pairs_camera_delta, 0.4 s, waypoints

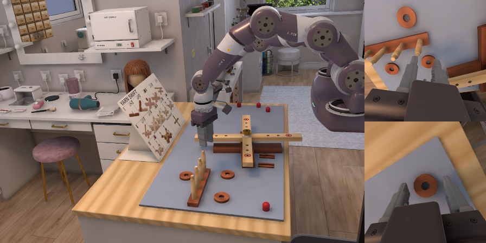R 154 -108 1861, -22 78 58, 58 -38 72, 66. L 87 69 1219, 10 91 40, 62 -37 69, 29. Base. Camera 703, -8 -91 -40

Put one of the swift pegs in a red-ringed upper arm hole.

R: position x=+0 y=+0 z=+0 | L: position x=-16 y=+16 z=-9 rotation rx=-0.4 ry=-3.4 rz=-0.8 | base forward=+0 left=+0 turn_left=+0.0
